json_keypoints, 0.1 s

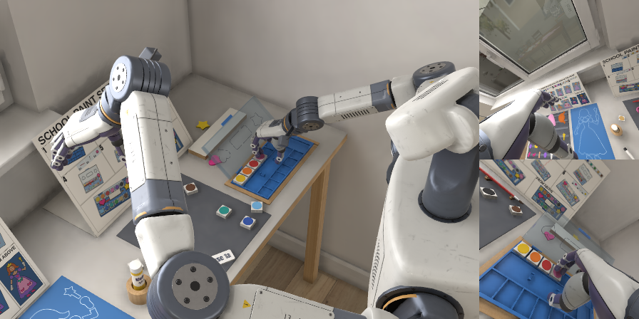R 424 -586 31, 3 -2 -100, 94 -34 3, 43, tips 15 17 125, 24 75 126, 6 75 126, -10 40 66, -22 40 59. L 625 -10 518, 0 0 -100, -100 0 0, 96, tips 15 12 123, 21 -106 124, 4 -106 125, -13 -107 122, -28 -104 102. Base. Camera 204 746 1310, 16 -70 -69, -98 -21 -1
{"right": {"points": [421.1, -583.5, 150.7, 394.6, -575.2, 29.8, 453.8, -596.6, 31.8], "thumb": [14.9, 17.3, 124.8], "index": [23.7, 75.3, 125.6], "middle": [6.0, 75.3, 125.6], "ring": [-9.8, 40.2, 65.8], "little": [-21.8, 39.7, 59.1]}, "left": {"points": [624.9, -9.6, 638.4, 566.9, -9.6, 518.4, 682.9, -9.4, 518.4], "thumb": [15.1, 12.0, 123.1], "index": [21.1, -105.7, 124.2], "middle": [4.0, -106.2, 125.3], "ring": [-12.5, -106.9, 121.5], "little": [-28.1, -104.4, 102.2]}, "base": [0.0, 0.0, 0.000]}

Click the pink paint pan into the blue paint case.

{"right": {"points": [422.7, -585.4, 143.8, 393.4, -575.0, 23.8, 452.1, -596.2, 23.8], "thumb": [14.6, 18.2, 124.8], "index": [23.3, 75.1, 125.5], "ring": [-9.8, 39.9, 65.8], "little": [-21.0, 38.9, 59.6]}, "left": {"points": [625.0, -10.0, 638.3, 567.0, -10.1, 518.4, 683.0, -9.9, 518.3]}, "base": [0.1, 0.1, 0.000]}
